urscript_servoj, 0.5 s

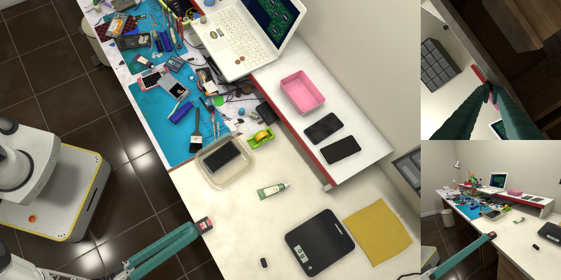R joints 29 48 118 -77 -92 147, 965 -51 13, 66 74 8, -47 50 -73, 7. Torso joints 164. Camera 1048 -115 1179, -8 35 -93, 96 27 1
servoj([0.5120, 0.8339, 2.0641, -1.3388, -1.5998, 2.5582])
rq_move(246)
set_torso([0.164])

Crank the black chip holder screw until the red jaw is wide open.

servoj([0.5171, 0.7994, 2.0419, -1.3985, -1.5241, 1.8936])
rq_move(255)
